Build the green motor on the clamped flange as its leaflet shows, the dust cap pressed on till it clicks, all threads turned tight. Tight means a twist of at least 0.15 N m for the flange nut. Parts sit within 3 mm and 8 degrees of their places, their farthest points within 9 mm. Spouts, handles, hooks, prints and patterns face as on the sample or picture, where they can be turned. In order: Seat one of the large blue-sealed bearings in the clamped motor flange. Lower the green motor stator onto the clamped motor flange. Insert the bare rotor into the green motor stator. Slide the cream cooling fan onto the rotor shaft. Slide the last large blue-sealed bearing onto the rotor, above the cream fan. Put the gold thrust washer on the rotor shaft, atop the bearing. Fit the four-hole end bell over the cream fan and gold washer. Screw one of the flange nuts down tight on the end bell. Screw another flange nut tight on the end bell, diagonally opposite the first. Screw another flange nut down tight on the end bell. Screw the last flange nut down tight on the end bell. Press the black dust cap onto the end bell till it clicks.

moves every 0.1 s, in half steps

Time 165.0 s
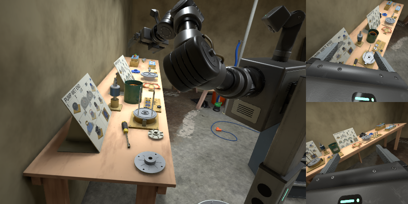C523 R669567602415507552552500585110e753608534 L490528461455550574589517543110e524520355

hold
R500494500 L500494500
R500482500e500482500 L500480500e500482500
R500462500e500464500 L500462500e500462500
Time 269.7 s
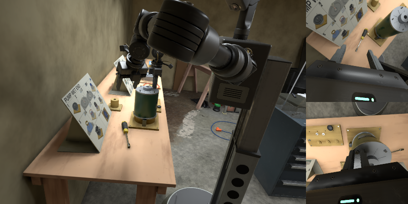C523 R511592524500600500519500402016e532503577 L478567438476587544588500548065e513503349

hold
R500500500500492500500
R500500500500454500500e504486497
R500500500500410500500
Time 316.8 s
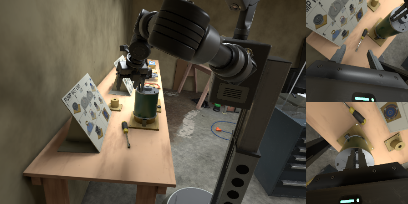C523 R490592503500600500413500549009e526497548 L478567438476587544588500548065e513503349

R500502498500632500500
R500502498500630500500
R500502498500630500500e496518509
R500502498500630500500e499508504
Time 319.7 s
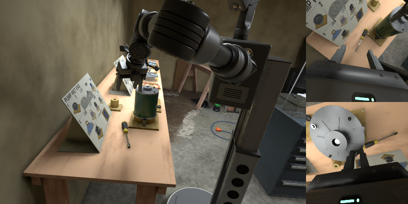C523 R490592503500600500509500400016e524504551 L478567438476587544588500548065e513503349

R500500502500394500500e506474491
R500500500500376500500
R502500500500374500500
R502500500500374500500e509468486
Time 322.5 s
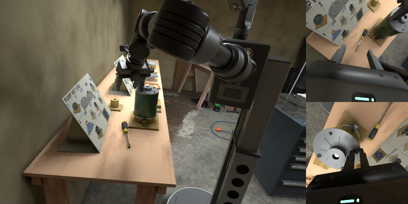C523 R490592503500600500444500417016e529488541 L478567438476587544588500548065e513502349

hold
hold
R500500502500502500484
hold
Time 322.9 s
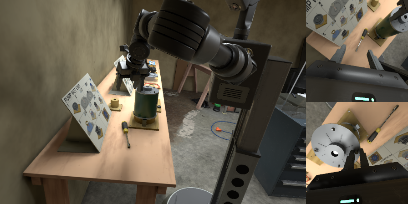C523 R490592503500600500453500412016e529487541 L478567438476587544588500548065e513502349

hold
hold
hold
hold
R500500498500522500500
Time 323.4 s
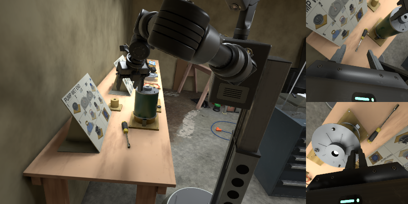C523 R490592503500600500452500412010e529487541 L478567438476587544588500548065e513502349

R500500498500564500500
R500500498500600500500
R500500498500616500500
R500500498500620500500
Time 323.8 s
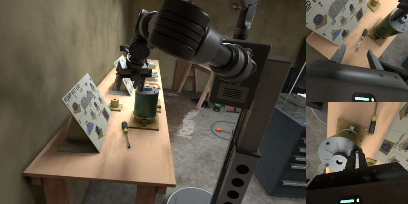C523 R490592503500600501410500456010e528491544 L478567438476587544588500548065e513502349

R500500498500620500500
R500500498500620500500
R500500498500620500500
R500500498500620500500
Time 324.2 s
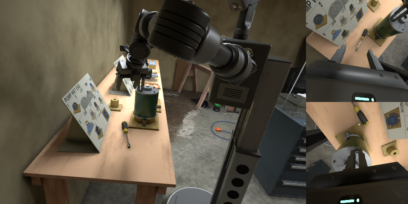C523 R490592503500600500405500531010e526496547 L478567438476587544588500548065e513502349

R500500498500620500500
R500500498500620500500
R500500498500620500500
R500500498500620500500e497512507
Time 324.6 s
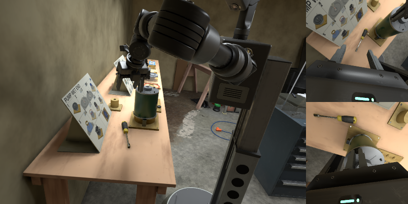C523 R490592503501600500453500588010e524502550 L478567438476587544588500548065e513502349

R500500498500622500500
R500500498500620502500e500502502
R500500500500620500500e500500502
R500500500500598500500
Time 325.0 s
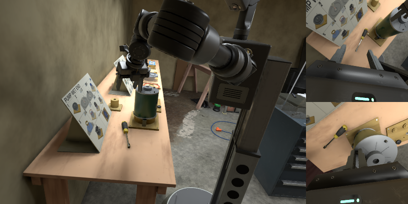C523 R490592503500600500518500598010e524503551 L478567438476587544588500548065e513503349

R502500500500556500500
R502500498500522500500
hold
hold
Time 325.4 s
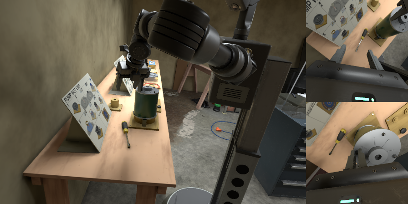C523 R490592503500600500542500591009e524503551 L478567438476587544588500548065e513503349

R502500498500500500510
R502500498500500500509
hold
hold
hold
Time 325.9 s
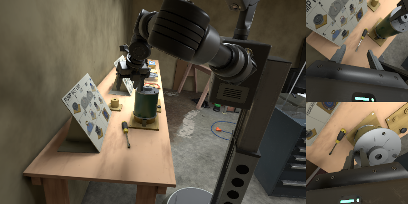C523 R490593503500600500542500591018e524503551 L478567438476587544588500548065e513503349

hold
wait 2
R500478502500498500500
R501458506500494500500e513460501
R506444519500484500500e523438512
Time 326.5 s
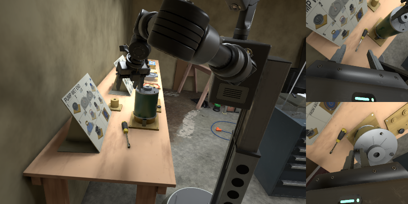C523 R490589503500600500541500591018e525500551 L478567438476587544588500548065e513503349

R514450536500472500504e526438527
R520462555500462500500
R522476565500458500500
R523492573500458498500
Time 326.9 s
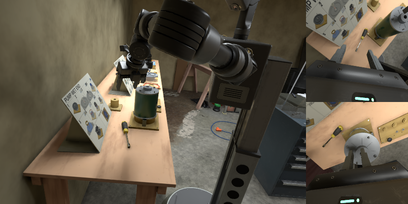C523 R494581514500600500517500599022e530491558 L478567438476587544588500548065e513502349

R524498575500458498500
R526506574500458500500
R526510574500456500500
R525518572500456500500
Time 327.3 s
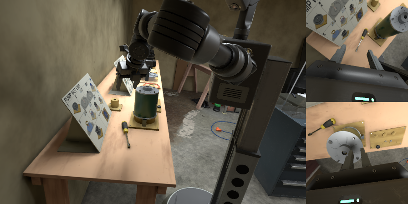C523 R499583527500600500489500599022e535489571 L478567438476587544588500548065e513503349

R525522572500458500500
R525530570500458500500
R522534569500458500500e523508550
R521540563500458500500
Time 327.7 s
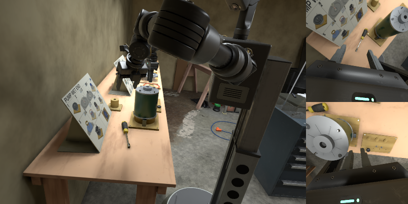C523 R503587539500600500465500594022e539490581 L478567438476587544588500548065e513503349

R521544563500458500500
R520548557500458500500
R518552558500458500500
R517554554500456500500
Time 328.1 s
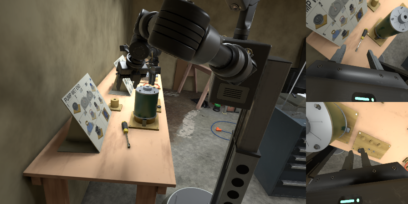C523 R507597551500600500438500579022e542495590 L478567438476587544588500548065e513503349

R519558553500456500500e511550545
R516558550500458500500e511552543
R516560548500458500500e513560544
R516560548500458500500e514558540
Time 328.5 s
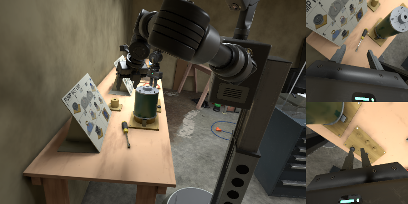C523 R510608560500600500419500558022e545504597 L478567438476587544588500548065e513502349

R518562547500456500500e516556538
R516560548500458500500e521558541
R516562548500456500500e519558535
R516562548500456502500e524560536
